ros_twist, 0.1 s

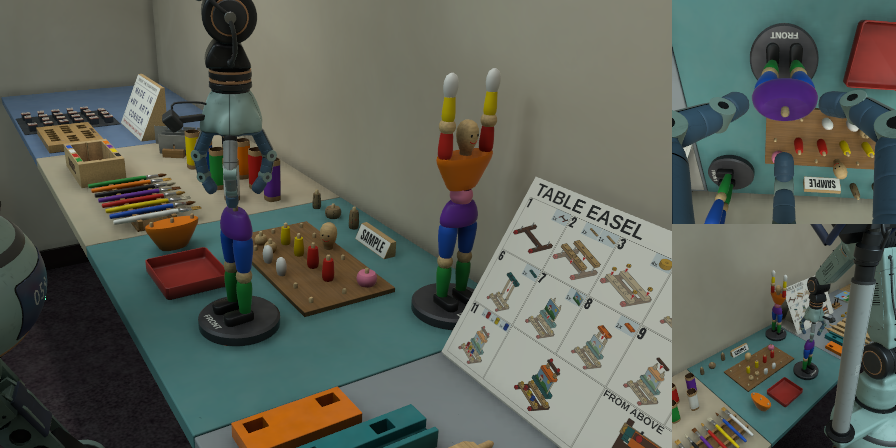R 369 -6 236, -1 0 -100, 12 99 0, 62, tips 0 -39 146, 34 19 147, -34 20 146. Base. Camera 318 -963 593, 20 90 -40, 98 -20 2

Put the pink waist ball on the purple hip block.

twist: {linear: {x: 0.168, y: 0.059, z: 0.047}, angular: {x: 0.00, y: 0.00, z: 0.00}}
gripper: {position: 0.061}
thumb: {thumb_x: 0.000, thumb_y: 0.000, thumb_z: 0.000}
index: {index_x: 0.000, index_y: 0.000, index_z: 0.000}
middle: {middle_x: 0.000, middle_y: 0.000, middle_z: 0.000}
cmd_vel: {linear: {x: 0.000, y: 0.000}, angular: {z: 0.00}}
